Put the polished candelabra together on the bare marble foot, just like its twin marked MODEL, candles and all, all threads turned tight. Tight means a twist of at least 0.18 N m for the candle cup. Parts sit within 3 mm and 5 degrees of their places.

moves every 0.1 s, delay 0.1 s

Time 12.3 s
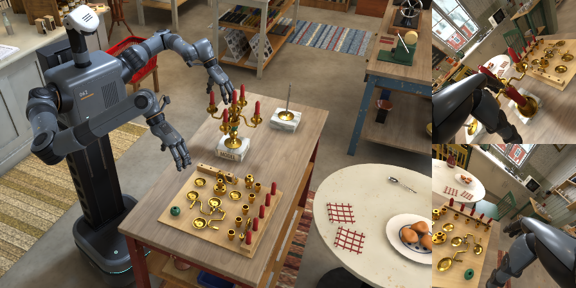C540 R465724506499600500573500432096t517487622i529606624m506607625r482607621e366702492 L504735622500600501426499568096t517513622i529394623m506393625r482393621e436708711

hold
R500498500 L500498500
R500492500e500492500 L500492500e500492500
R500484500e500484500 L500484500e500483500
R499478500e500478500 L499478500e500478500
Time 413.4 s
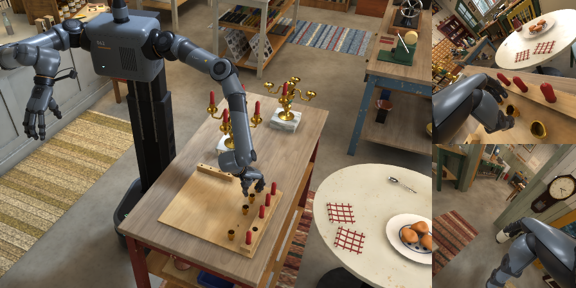C540 R359697515499600501473500404096t517487622i529606623m506607625r482607621e301673596 L538783519499600497416498447041t517482623i526425625m506425624r487460567e509681578

L500517500
L499514500
L500509500
hold
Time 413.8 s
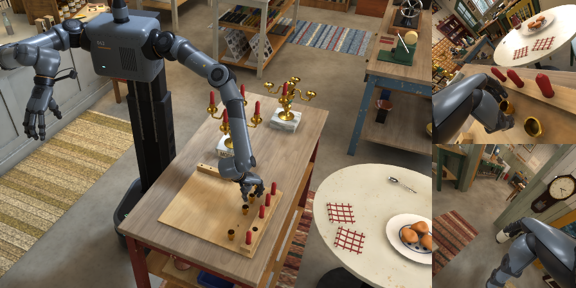C540 R360697515499600501473500404096t517487622i529606623m506607625r482607621e301673596 L538789519499600497416498446041t517482623i526425625m506425624r487460567e507686576

hold
hold
Lt500495500i500505500m500505500
hold
hold
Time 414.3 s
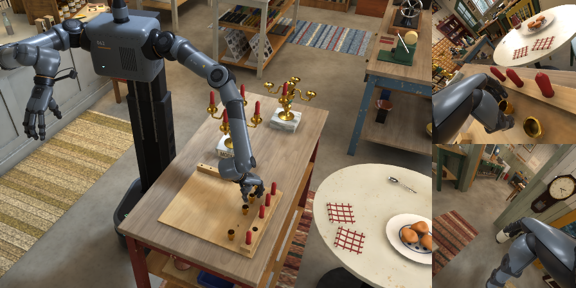C540 R359697515499600501473500404096t517487622i529606623m506607625r482607621e301673596 L538790519499600497416498447039t517481623i526426625m506425624r487460567e507687576

Lt500496500i500505500m500505500
Li500505500
Lt500497500m500505500
Lt500497500i500505500m500505500
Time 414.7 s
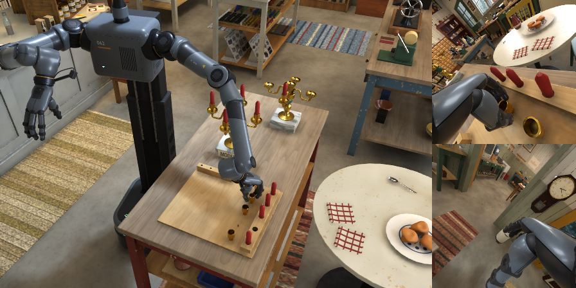C540 R359697515499600501473500404096t517487622i529606623m506607625r482607621e301673596 L538790519499600497416498447027t517476623i525432625m506432624r487460567e507687576

Lt500496500i500505500m500505500
Lt500496500i500505500m500505500
Lt500497499i500501499m500501499
Lt501490497i500504498m500504498r500500498
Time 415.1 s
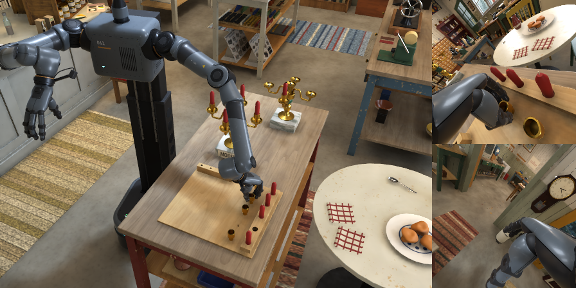C540 R360697515499600501473500404096t517487622i529606623m506607625r482607621e301673596 L538790519499600497416498446022t517474624i525436625m506436625r487460567e507687576

L499501500t502483495i499507497m500507496r500500497
L500496500t502483495i499508498
L500489500t501483496i499509498m500509497r500500497
L501479500r500500497
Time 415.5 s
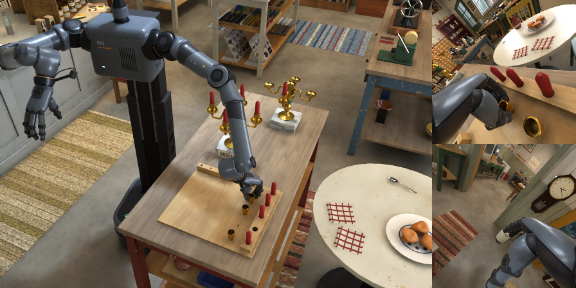C540 R360697515499600501473500404096t517487622i529606623m506607625r482607621e301673596 L538789519499600497415498447019t517472623i525436624m506436624r487460564e507687576

L504468499500501500500
L507458497r500500497e509472509
L510450496500502500500e508469510
L511445495500503500500
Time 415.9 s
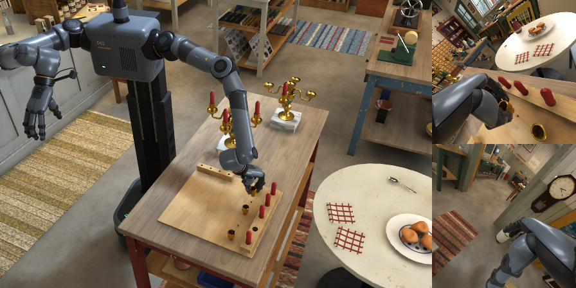C540 R360697515499600501473500404096t517487622i529606623m506607625r482607621e301673596 L539776518499600497415498448019t517472623i525437625m506436625r487460561e510678579

L512443495500503500500r500499498
L513443495500502500500
L513443494500502500500
L512445494501502500500r500499498
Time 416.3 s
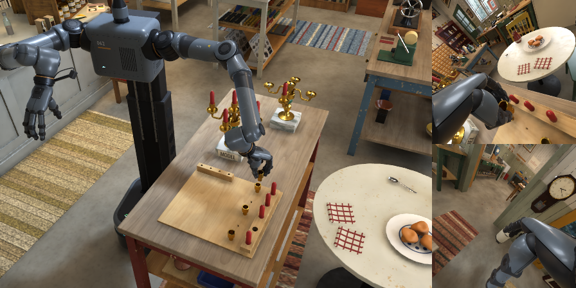C540 R359697515499600501473500404096t517487622i529606623m506607625r482607621e301673596 L545752516499600497413498451019t517472623i525437625m506436625r487459558e514666585

L511451495501502500500
L510457496500502500500
L508463497
L506470497500501499500
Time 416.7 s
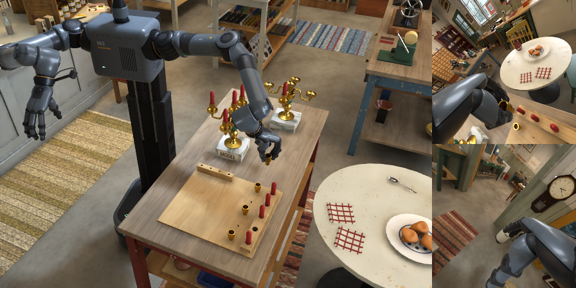C540 R359697515499600501473500404096t517487622i529606623m506607625r482607621e302673596 L550730514499600497411498454019t517472623i525437625m506436625r487458556e515660590

L505476498
L504484498
hold
L500499500
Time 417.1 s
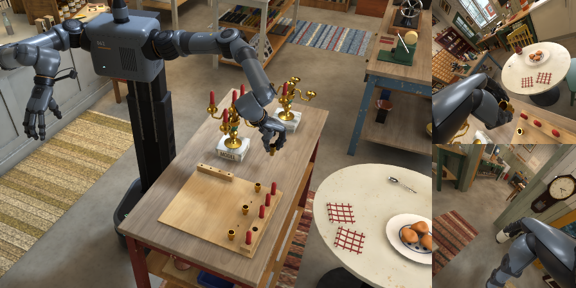C540 R360697515499600501473500404096t517487622i529606623m506607625r482607621e301673596 L552719513500600497411498455019t517472623i525437625m506436625r487458556e515658590

hold
hold
B499500503
B495500513
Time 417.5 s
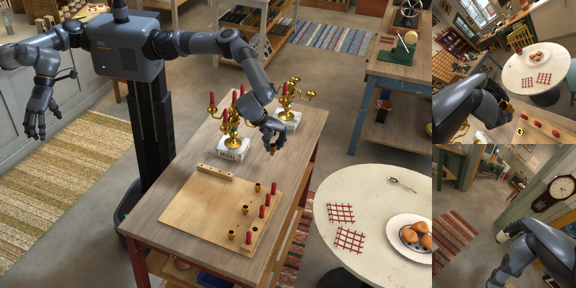C540 R360697515499600501473500404096t517487622i529606623m506607625r482607621e301673596 L552719513500600497411499455019t517472623i525437625m506436625r487458556e515658590

B490500527
R503499502 L502500503 B485499541
L504500505 B481499553
L504500505 B478499561
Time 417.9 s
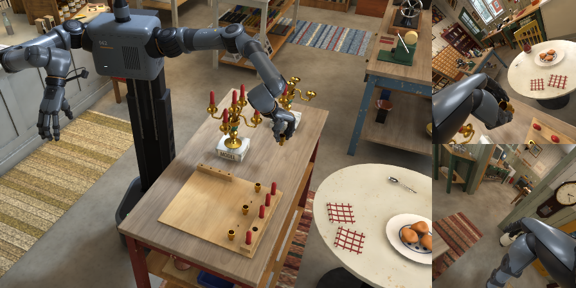C540 R374698515500600501482501402096t517487622i529606623m506607625r482607621e307673593 L566719532500600498415499447019t517472623i525437625m506436625r487458556e521658602

R502498503 L502499503 B475498567
B473498571
L498498502 B472498572
B473498569
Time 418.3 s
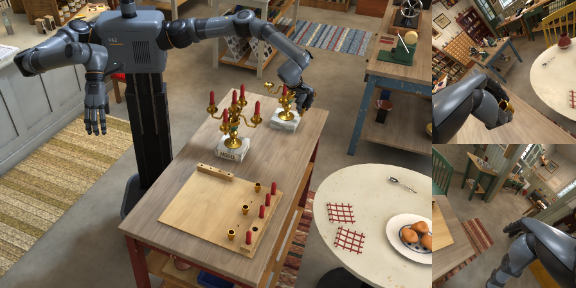C540 R408697524499600501503501400096t517487622i529606623m506607625r482607621e325673584 L592719581501600497429499430019t517472623i525437625m506436625r487458556e532658638

L499499501 B475498566
B477499560
L499500497 B480499551
B485499541
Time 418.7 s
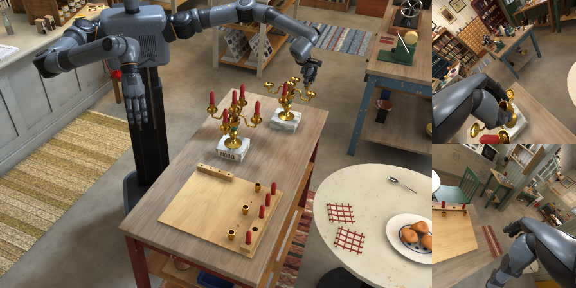C540 R436697538499600500523500403096t517487622i529606623m506607625r482607621e344673580 L606719630501600497444498417019t517472623i525437625m506436625r487458556e536657676

L498499497 B489499529
R498501497 B494500515
R497501497 L499499495
L499499495
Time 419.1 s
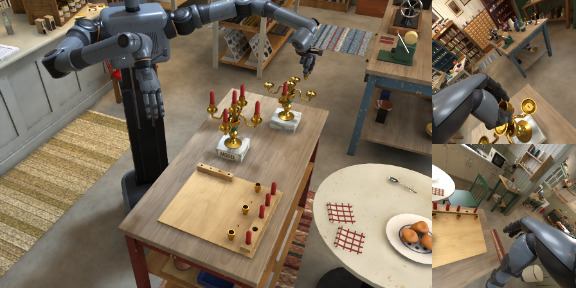C540 R446697545499600500530500405096t517487622i529606623m506607625r482607621e353673580 L608719649501600497450498413019t517472623i525437625m506436625r487458556e535658692

L499500497
hold
hold
hold
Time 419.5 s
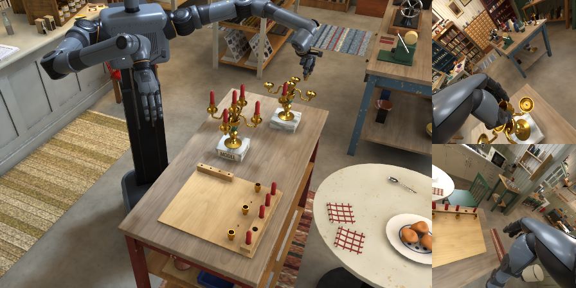C540 R445697543499600500530501405096t517487622i529606623m506607625r482607621e352673580 L607719646501600498450499414019t517472623i525437625m506436625r486458556e535658691

hold
hold
hold
hold
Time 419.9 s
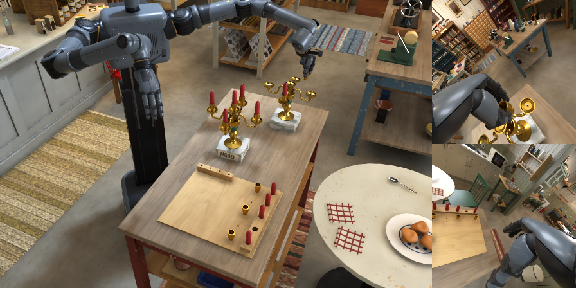C540 R445697544499600500530500405096t517487622i529606623m506607625r482607621e352673580 L608719647501600498450499413019t517472623i525437625m506436625r487458556e535658692

L495501505500497500500
L490503510500493500500
L485505514500486501500
L482507516499480501500
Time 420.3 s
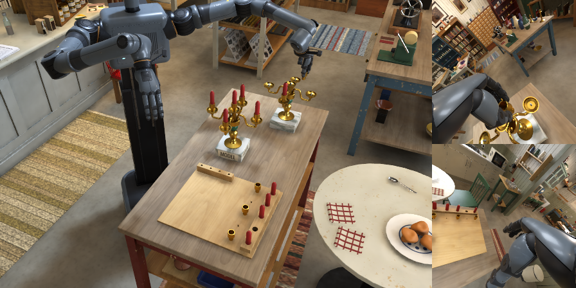C540 R445697544499600500530500405096t517487622i529606623m506607625r482607621e352673580 L605720650501600497457498410019t517472623i525437625m506436625r487458556e535657693

L481508517499476501500
L481510517499475501500
L483511515500478501500
L486511513500482501500
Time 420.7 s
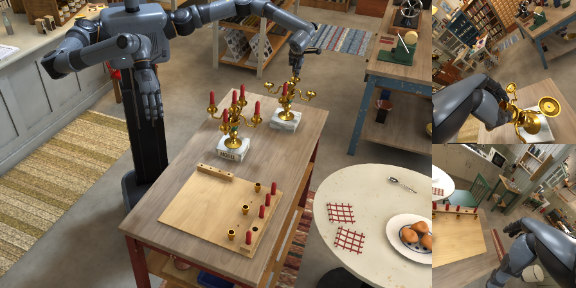C540 R445697544499600500530500405096t517487622i529606623m506607625r482607621e352673580 L597724657501600496491496400019t517472623i525437625m506436625r487458556e534658696

L491510509499489501500
L496508504500495501500
L498504501500498500500
L499502500
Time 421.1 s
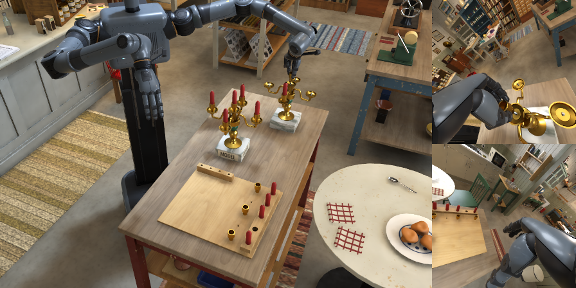C540 R445697544499600500530500405096t517487622i529606623m506607625r482607621e352673580 L594728661501600496506496400019t517472623i525437625m506436625r487458556e534658697

hold
hold
hold
L500501500500500501500
L501503500
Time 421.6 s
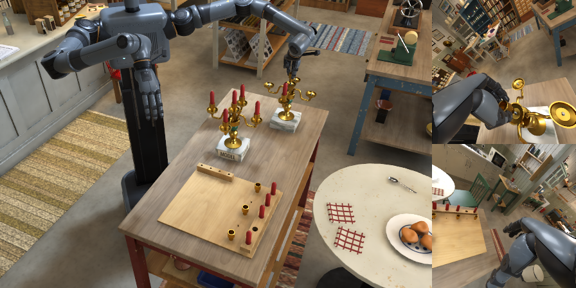C540 R445697544499600500530500405096t517487622i529606623m506607625r482607621e352673580 L594729661501600496506496400019t517472623i525437625m506436625r486458556e534658697

L501505500
L500507500
L499508500
L499507500
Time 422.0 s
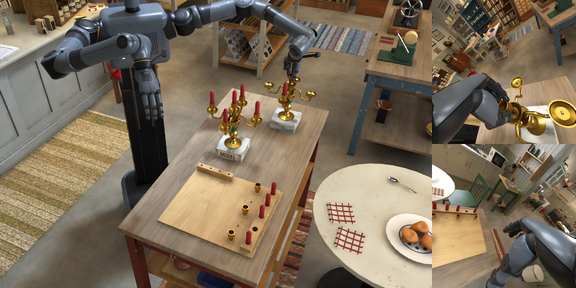C540 R445697544499600500530500405096t517487622i529606623m506607625r482607621e352673580 L594731660500600496506496400019t517472623i525437625m506436625r487458556e535659696

L500505500
L500503500
hold
hold
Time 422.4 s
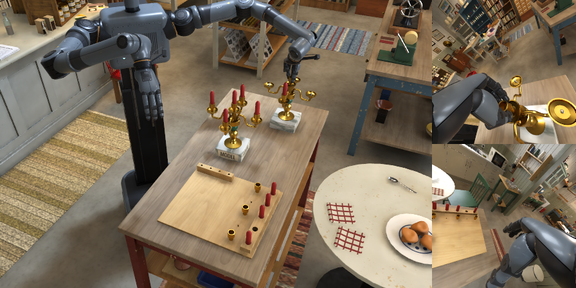C540 R445697544499600500530500405096t517487622i529606623m506607625r482607621e352673580 L594733660500600496506496400019t517472623i525437625m506436625r487458556e535660696

L500500500500515500500t501492498i500503499m500505498r500499499
L500500499500531500500t501494498i500502499m500504498
L499499499500541500500r500499500
L499499500500547500500
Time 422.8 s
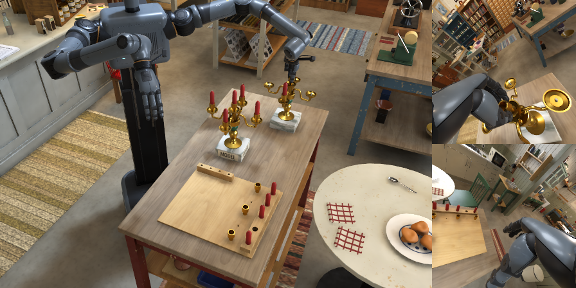C540 R445697544499600500530500405096t517487622i529606623m506607625r482607621e352673580 L594733660499600496475496403020t517472623i525436624m506436624r486457556e534658700

L499500499499549500500t500492498i500504499m500505498r500500501
L499499499499548500500t500488498i500506499m500506498
L498499499500544500500t500488497e482488529
L498499500500537499500t500488497i500507498m500507497
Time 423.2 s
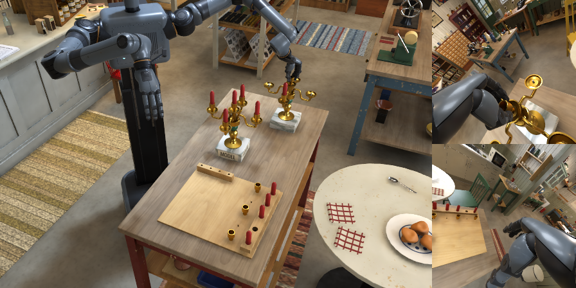C540 R445697544499600500530500405096t517487622i529606623m506607625r482607621e353673580 L594733660498600498417497445019t518472623i525436625m506436624r486457556e527650713

L499500500499521500500t499489497m500507497
Lt499491498i500506498m500506498
L499499500500500500500t499492498
hold
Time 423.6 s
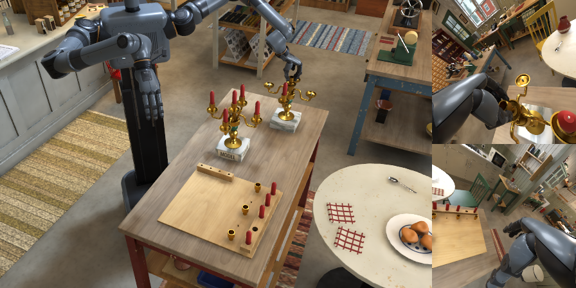C540 R446697544499600500530500405096t517487622i529606623m506607625r482607621e352673580 L594733660498600498405498469019t518472623i525436625m506436624r486457557e523648719

L499499500500500500500t499492498i500505499
hold
Lt499493498
Lt499495499i500504499m500504498
L499499500500499500500t500498500i500501500m500502500
Lt500501500i500499500m500499500
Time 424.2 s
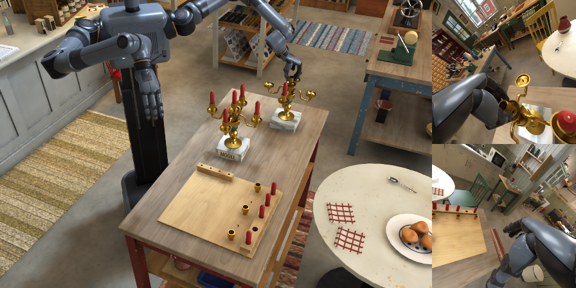C540 R446697544499600500530500405096t517487622i529606623m506607625r482607621e352673580 L594733660498600498405498469020t517472623i525436625m506436625r486457557e523648719

Lt500501500i500499500m500499500
L499499500500497500500t500502500i500498500m500498500
L501500500499483503500t500502500i500498500m500498500
L502500501496468506500t500506500i501494500m500494500r500501502
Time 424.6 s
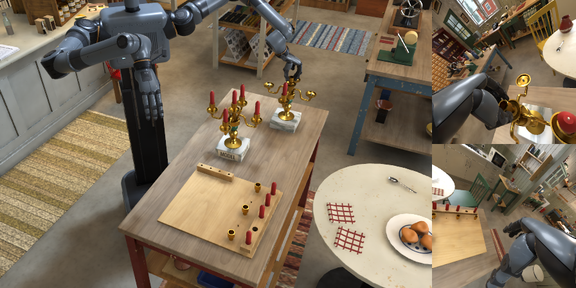C540 R445697544499600500530500405096t517487622i529606623m506607625r482607621e352673580 L593733660498600498406498466023t517473623i525434625m506434625r486457557e523648719

L502501501494458507500t500505500i501493499m500494499r500501505
L501501503494451506500i500495500r500501505
L500501503493448504500r500501505
L499500503492448503500r500501505
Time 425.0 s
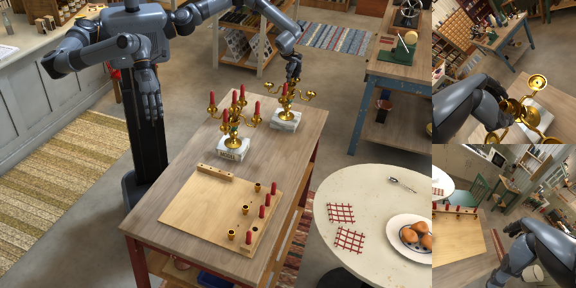C540 R445697544499600500530500405096t517487622i529606623m506607625r482607621e352673580 L594733660493599487442485420035t517479623i526427625m506428624r487458561e529652711

L498500503491449501500i500501500r500501504
L497500503492449500500r500501503
L497500502495448500500
L498500500499448500500
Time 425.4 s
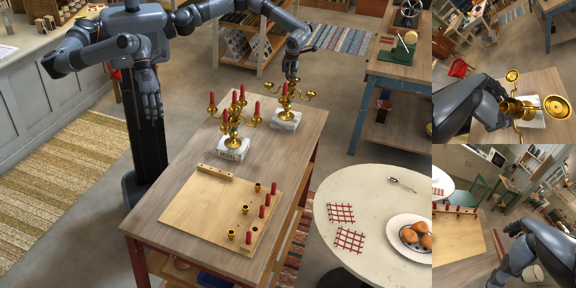C540 R445697544499600500530500405096t517487622i529606623m506607625r482607621e352673580 L594733661506596472516471406035t517479623i526427625m506427624r487459566e531655706

L498501499501449500500
L498501499500449500500
L498500499500448500500
L498499499500448500500
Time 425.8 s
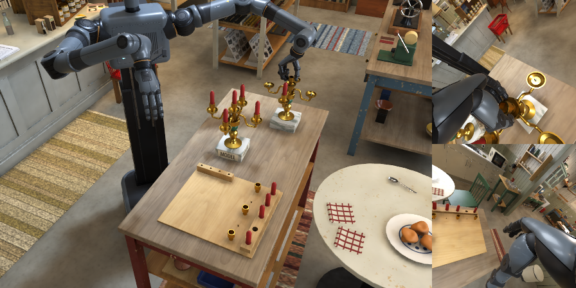C540 R445697544499600500530500405096t517487622i529606623m506607625r482607621e352673580 L593733661525595483579470446035t517479623i526427625m506427624r487460566e533658702

L499499498500448500500
L500499498500448500500
L500500498500448500500
L500500498500449500500
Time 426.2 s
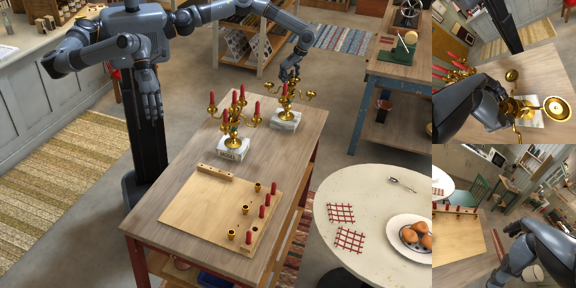C540 R445697544499600500530500405096t517487622i529606623m506607625r482607621e352673580 L593733661529596505594471519035t517479623i526427625m506427624r487460566e533659703

L501500498499448500500
L501500499499448499500
L501499499500449499500e490489518
L502499499500449500500
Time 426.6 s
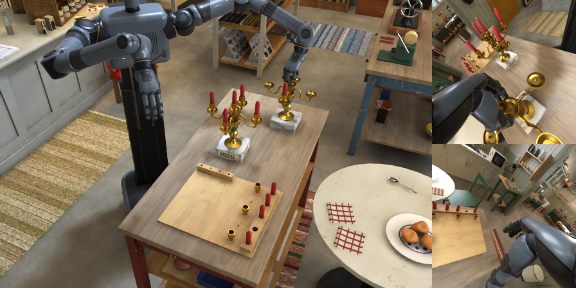C540 R445697544499600500530500405096t517487622i529606623m506607625r482607621e352673580 L594733660516596523552472581035t517479623i526427625m506427624r487460566e531655708

L502500499499448500500
L502500501500449500500
L502499501500452499500
L501500501500455499500
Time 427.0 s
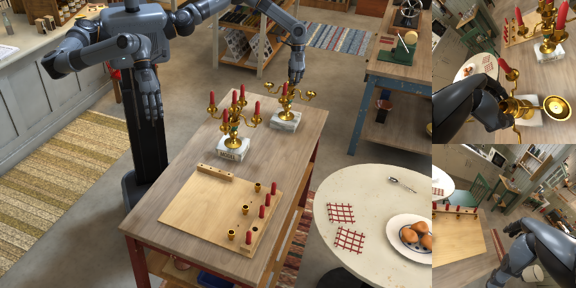C540 R445697544499600500530500405096t517487622i529606623m506607625r482607621e353673580 L594733660495596526480473594035t517479623i526427625m506427624r487460566e526650715

L501500500500461500500
L501499500500468500500e496495503
L501499500500482500500
L500500500499494500500
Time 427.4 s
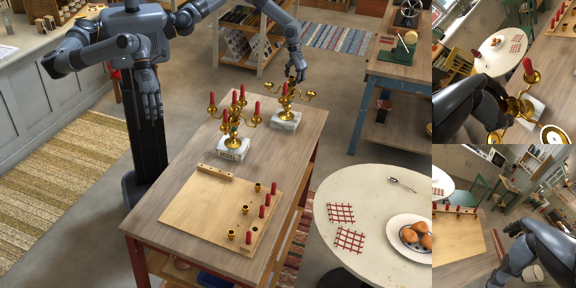C540 R445697544499600500530500405096t517487622i529606623m506607625r482607621e353673580 L594733660481597518431474567035t517479623i526427625m506427624r487460566e523646717

hold
hold
Lt500498500i500504500m500502500
L500499500501501500500t500495500i499506499m500504500
